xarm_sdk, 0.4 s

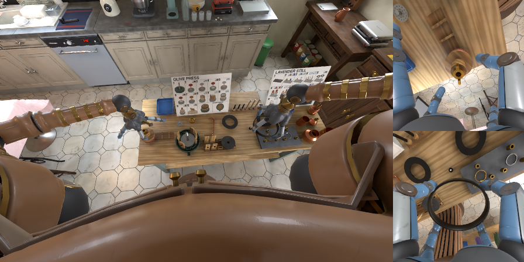R 421 -462 1022, 0 0 -100, -96 -27 0, 140, tips 0 -79 180, 79 0 179, 0 80 179, -80 0 179. L 514 301 941, 0 -1 -100, -95 -30 0, 116, tips 0 68 179, 146 0 157, 0 -67 179, -146 0 157. Base. Camera 95 -7 1743, 42 -5 -91, -11 -99 0
right.set_servo_cartesian([420.8, -462.4, 1022.2, -180.0, 0.0, -74.4])
right.set_gripper_position(610)
right.move_thumb(0.0, -79.4, 179.7)
right.move_index(79.4, 0.3, 178.8)
right.move_middle(0.1, 80.4, 179.1)
right.move_ring(-80.0, -0.3, 179.0)
left.set_servo_cartesian([514.3, 300.5, 941.4, 179.9, -0.3, -72.3])
left.set_gripper_position(502)
left.move_thumb(0.0, 67.7, 179.3)
left.move_index(145.8, 0.0, 157.4)
left.move_middle(-0.1, -67.5, 179.2)
left.move_ring(-146.0, 0.1, 157.4)
base.move(0.0, 0.0, 0.0)

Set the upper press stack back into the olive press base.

right.set_servo_cartesian([421.3, -462.7, 1022.5, -180.0, -0.1, -74.4])
right.set_gripper_position(545)
right.move_thumb(-1.0, -61.3, 179.2)
right.move_index(45.5, 4.3, 174.8)
right.move_middle(-1.8, 43.5, 175.1)
right.move_ring(-42.0, 2.9, 174.0)
left.set_servo_cartesian([514.7, 302.7, 897.1, 180.1, -0.1, -72.1])
left.set_gripper_position(504)
left.move_thumb(0.0, 67.9, 179.4)
left.move_index(145.3, 0.0, 157.5)
left.move_middle(-0.1, -67.8, 179.3)
left.move_ring(-146.5, 0.1, 157.5)
base.move(0.1, 0.0, 0.0)
